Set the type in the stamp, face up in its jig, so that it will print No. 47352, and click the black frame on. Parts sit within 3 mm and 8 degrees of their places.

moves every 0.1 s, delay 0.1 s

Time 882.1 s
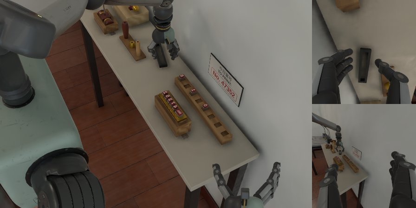C551 R558712364522507597596480480126t500425645i523574647m500574647r477574647e477721254 L508778546502600500402502479051t500534645i523466647m500466647r477466647e450680505

L491513527t500501500i500501500m500501500r500501500
L496521513501500499500i500500499r500500499e520527482
L498520504i500499500r500499500e511521488
L498514500e508515492
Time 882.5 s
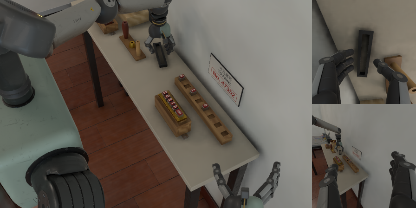C551 R558712364522507597596480480126t500425645i523574647m500574647r477574647e476721254 L505784556503600500402503479049t500533645i523468646m500467646r477468646e458688499

L499507499e504509495
hold
hold
hold
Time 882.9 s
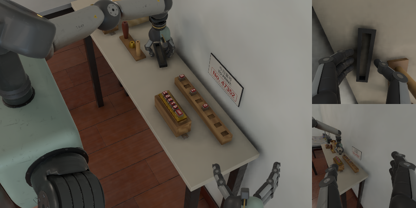C551 R558712364522507597596480480126t500425645i523574647m500574647r477574647e476721254 L505788557503600501402503479049t500534645i523467646m500467647r477467646e459692497

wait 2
L497499498
L497498497
L497498498
hold
